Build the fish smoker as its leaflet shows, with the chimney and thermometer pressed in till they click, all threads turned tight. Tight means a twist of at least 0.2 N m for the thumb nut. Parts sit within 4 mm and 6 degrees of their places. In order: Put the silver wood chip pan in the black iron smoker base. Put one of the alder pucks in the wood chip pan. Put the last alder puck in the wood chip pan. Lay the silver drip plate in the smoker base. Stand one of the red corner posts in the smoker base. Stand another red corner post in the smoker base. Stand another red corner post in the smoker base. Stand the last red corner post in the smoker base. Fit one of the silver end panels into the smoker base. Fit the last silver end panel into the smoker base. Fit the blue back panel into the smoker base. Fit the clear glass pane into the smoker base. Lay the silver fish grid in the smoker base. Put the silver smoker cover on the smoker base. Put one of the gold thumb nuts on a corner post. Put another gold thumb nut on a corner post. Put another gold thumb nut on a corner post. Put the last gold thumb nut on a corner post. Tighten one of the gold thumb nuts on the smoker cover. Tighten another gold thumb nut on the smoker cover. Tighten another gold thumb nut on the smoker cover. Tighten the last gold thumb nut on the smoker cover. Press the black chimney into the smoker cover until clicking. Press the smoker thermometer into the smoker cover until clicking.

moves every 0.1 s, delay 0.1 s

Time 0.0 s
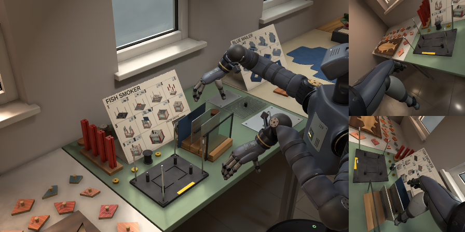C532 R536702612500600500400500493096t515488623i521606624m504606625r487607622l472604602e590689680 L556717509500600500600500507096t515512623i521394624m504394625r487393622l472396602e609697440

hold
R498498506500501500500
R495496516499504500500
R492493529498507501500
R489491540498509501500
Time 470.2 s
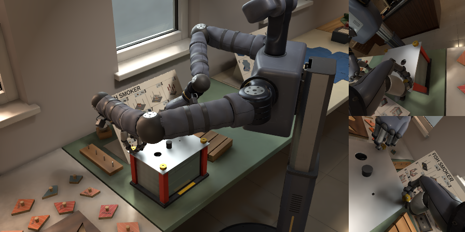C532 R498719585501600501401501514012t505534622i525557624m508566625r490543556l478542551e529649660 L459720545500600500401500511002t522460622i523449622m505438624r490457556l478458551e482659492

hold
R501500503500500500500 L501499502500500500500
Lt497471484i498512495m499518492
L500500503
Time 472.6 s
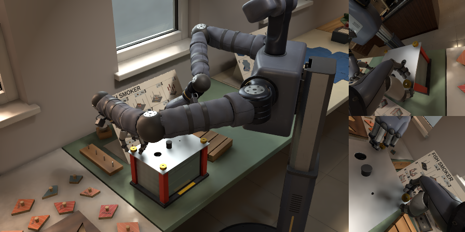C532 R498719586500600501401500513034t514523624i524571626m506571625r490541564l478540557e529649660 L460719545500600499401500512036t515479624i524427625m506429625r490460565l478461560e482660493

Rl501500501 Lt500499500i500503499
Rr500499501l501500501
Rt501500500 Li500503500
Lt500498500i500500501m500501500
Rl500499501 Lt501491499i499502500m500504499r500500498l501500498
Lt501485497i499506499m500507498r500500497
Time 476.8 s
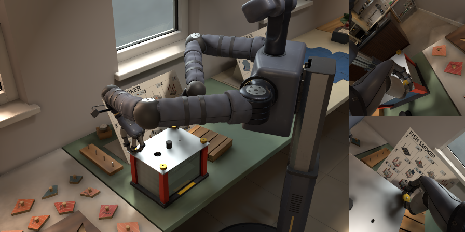C532 R498719586501600501426500567014t508533623i524559625m505564626r490543556l478542551e523655647 L458719545500600499423500564005t518466623i522453621m501440625r490457556l478459551e480653501

Lt491471486m501522487
Rt518534484m500480490 Lt493473488m501522488
Rt509517495i498493498m500490496 Lt495486495i500501499m501511495
Rt499500500i500501500m499500500 Lt500501500i500499500m499500500
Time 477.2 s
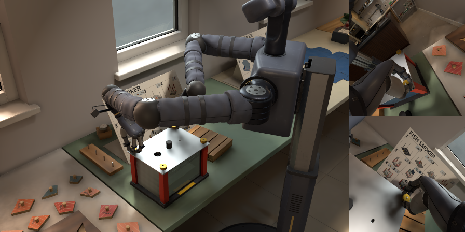C532 R498719586501600501426500567014t510533623i524559625m506564626r490543556l478542551e523655647 L458719545499600499423500564006t518466623i522452622m505440625r490457556l478459551e480653501

Rt499499500i500502500m499501500 Lt500501500i500498500m499499500
R501500502t500498500i500503500m500502500 Lt499502500i500497500m498498500
Rt501497500i500504500m500503500 Lt499503500i500496501m499497500
Rt503492500i500509500m500508499r500499502l500499502 Lt497509500i501485502m500491500r500501502l500501502
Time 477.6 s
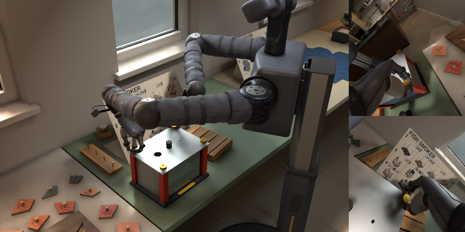C532 R497719586501600501426500568020t508530624i525562625m505567626r490543556l478542551e523655647 L458719545499600499423500564010t519469623i522450622m504437625r490457556l478459551e480653501

Rt506492500i499509500m501508499r500497504l500499503 Lt496511501i501481503m501490500r500501504l500501503
Rt505495500i499505500m501503499r500498506l501498506 Lt497507501i501476503m502490500r500503505l501502506
Rm501498500r500499504l501499503 Lt498501501i500486501m502493500r500501506l500500504
Rt502501500l500500502 Li500497500m502500500r500500504l500500502
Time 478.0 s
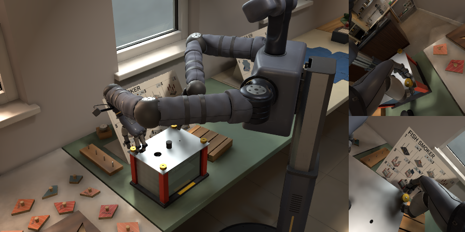C532 R498719586501600501427500568035t513522624i524571625m506573625r490540561l478540555e523655647 L460719547500600499424500565036t516479624i524429625m505427625r490460560l478460555e480653501

Rr500500502l500500502 L499500498i500503500m501503500r500499503l500500502
R500500499 Lm500504500r500500502
Rt500500501r500500502 Lr500500502
Rr500500502l500500502 Ll501500501
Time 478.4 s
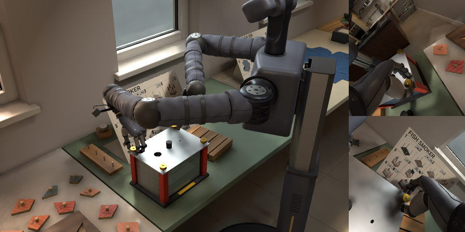C532 R498719586501600501427500568032t515523624i524570625m506571625r490540563l478540557e523655647 L459719546500600500424500564033t515477624i523429625m506429625r490459565l478460558e480653501

Rr500500502 L501500501r500500501l501500501
L500500501500497500500
Rr500500501 L500501501500493500500l500501501
Rl501499501 L500501501501486500500
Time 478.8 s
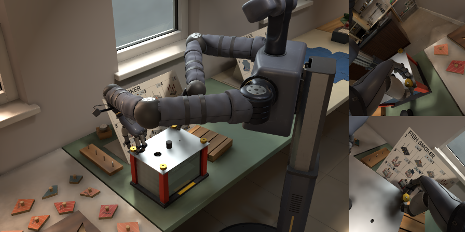C532 R498719586501600501427500568033t515523625i524570625m506571625r490540566l478540559e523655647 L460719547500600499421500562033t515477624i523429625m506429625r490459566l479460559e480653501

L500500500500478500500
L500500500500470500500
L500500500500463500500e504502482
L500500499500458500500
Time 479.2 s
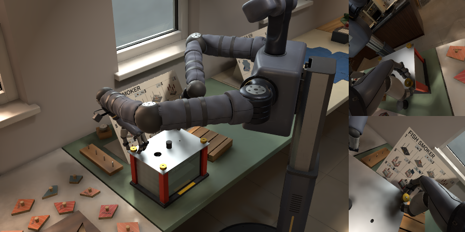C532 R498719586501600501427500568033t515523625i524570625m506571625r490540566l479539560e523655647 L460719547500600500404500529033t515477624i524429625m506429625r490459566l478461559e481655498

L500500499500456501500
L501500499501459501500e509500469
L501500500501465500500
R500500501 L500500500500472500500m500500501
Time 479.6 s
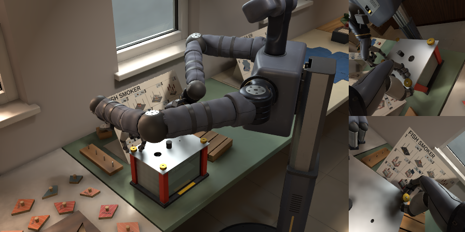C532 R498719586501600501427500568033t515523625i524570625m506571625r490540566l479539560e523655647 L460719547500600499406499467033t515477624i524430625m506429625r490459566l478461559e484655486

L500500500500479500500
L500500500501488500500
hold
L500501500500499500500
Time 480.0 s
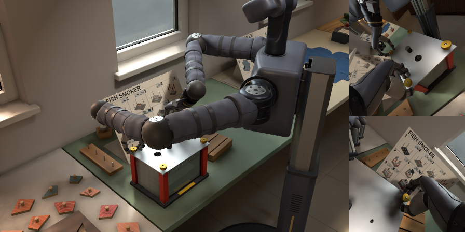C532 R498719586501600501427500568033t515523625i524570625m506571625r490540566l479539560e523655647 L460719547500600500417500444033t515477624i524430625m506429626r490459566l478461559e487656479

hold
hold
hold
L499501501
L499500502
